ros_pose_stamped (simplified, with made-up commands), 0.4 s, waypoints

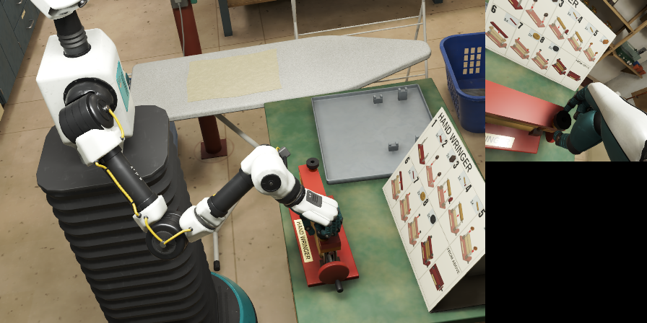R 512 -380 179, -1 0 -100, 98 -22 0, 23, tips 15 21 124, 15 74 125, 6 45 75, -10 41 66, -21 40 60. Base. Camera 405 -1348 1291, -4 75 -66, 99 -7 -14
pose: {position: {x: 0.5116, y: -0.3800, z: 0.1787}, orientation: {x: 0.780, y: 0.626, z: -0.004, w: 0.000}}
gripper: {position: 0.0233}
thumb: {thumb_x: 0.0151, thumb_y: 0.0211, thumb_z: 0.1240}
index: {index_x: 0.0149, index_y: 0.0738, index_z: 0.1255}
middle: {middle_x: 0.0065, middle_y: 0.0451, middle_z: 0.0753}
ring: {ring_x: -0.0098, ring_y: 0.0410, ring_z: 0.0665}
little: {little_x: -0.0212, little_y: 0.0398, little_z: 0.0600}
base: {forward: 0.0000, left: 0.0000, turn_left: 0.000}

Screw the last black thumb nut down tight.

pose: {position: {x: 0.5117, y: -0.3802, z: 0.1785}, orientation: {x: 0.780, y: 0.626, z: -0.004, w: 0.000}}
gripper: {position: 0.0086}
thumb: {thumb_x: -0.0054, thumb_y: 0.0315, thumb_z: 0.1233}
index: {index_x: 0.0339, index_y: 0.0632, index_z: 0.1247}
middle: {middle_x: 0.0064, middle_y: 0.0451, middle_z: 0.0745}
ring: {ring_x: -0.0098, ring_y: 0.0410, ring_z: 0.0657}
little: {little_x: -0.0210, little_y: 0.0399, little_z: 0.0601}
